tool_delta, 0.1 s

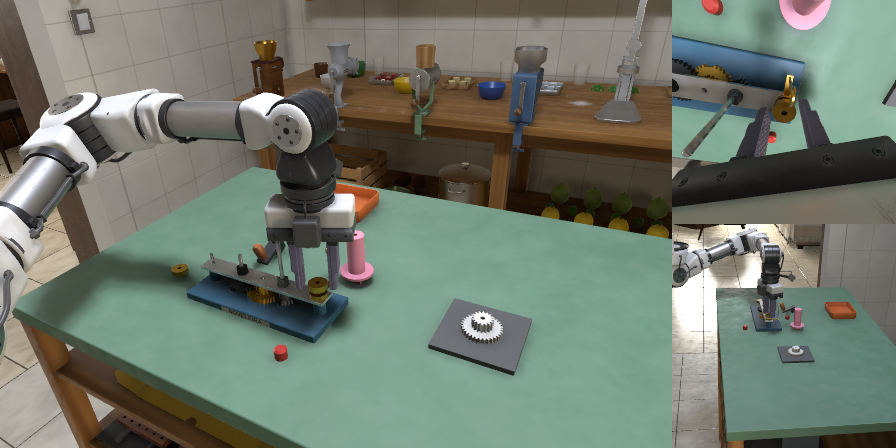R -50 386 559, 0 100 1, 99 0 -11, 35. Base. Camera 458, -3 47 88, 100 6 0

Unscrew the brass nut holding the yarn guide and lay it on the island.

R500500501500500559500 B500500500
